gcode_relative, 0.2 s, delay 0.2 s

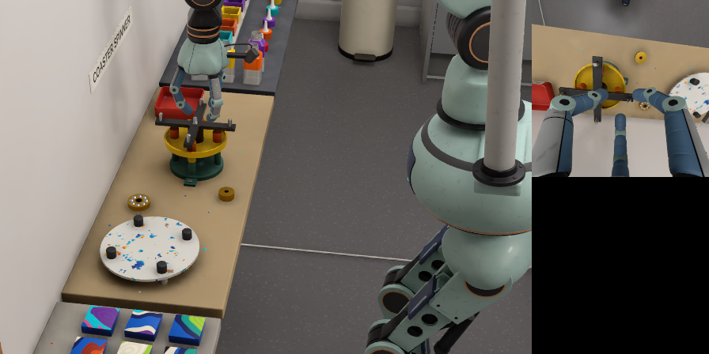R 469 160 969, 1 1 -100, 24 97 1, 41, tips 0 -29 146, 25 14 146, -25 14 146. Base. Camera -41 1542 1840, 22 -79 -57, -96 -28 2

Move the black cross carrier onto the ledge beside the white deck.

G91 G1 X16.4 Y-11.4 Z-6.3 A0.0 B-0.3 C-2.1 S41.6
